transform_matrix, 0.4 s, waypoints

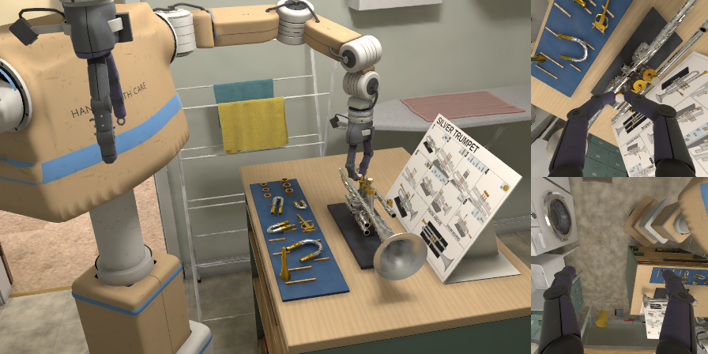R 297 -259 569, 0 0 -100, -57 82 0, 126, tips 0 -74 146, 0 74 147. L 420 435 198, -1 0 -100, 27 96 0, 10, tips 0 14 145, 0 -13 146. Base. Camera 728 -716 784, -40 80 -44, 91 42 -6
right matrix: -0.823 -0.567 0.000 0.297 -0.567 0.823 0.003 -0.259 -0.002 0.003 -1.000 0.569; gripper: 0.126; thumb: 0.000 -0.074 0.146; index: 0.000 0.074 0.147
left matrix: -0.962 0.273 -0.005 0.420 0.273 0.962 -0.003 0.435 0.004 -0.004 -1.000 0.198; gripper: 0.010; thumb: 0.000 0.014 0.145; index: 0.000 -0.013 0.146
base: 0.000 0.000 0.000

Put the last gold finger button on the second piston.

right matrix: -0.824 -0.567 0.000 0.297 -0.567 0.824 0.004 -0.258 -0.002 0.003 -1.000 0.569
left matrix: -0.991 0.131 -0.004 0.431 0.131 0.991 -0.002 0.473 0.004 -0.002 -1.000 0.197; gripper: 0.000; thumb: 0.000 0.004 0.141; index: 0.000 0.001 0.140
